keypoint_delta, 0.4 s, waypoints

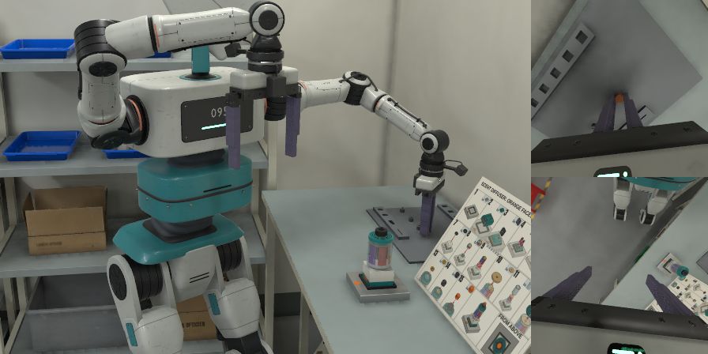R 1 348 1179, 0 100 0, 78 0 62, 128. L 470 709 1682, 0 100 -1, -50 -1 -86, 19. Base. Camera 1514, 0 31 95, 100 -1 0

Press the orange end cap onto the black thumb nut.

R500500500 L487433478505500509496500492 B500500500
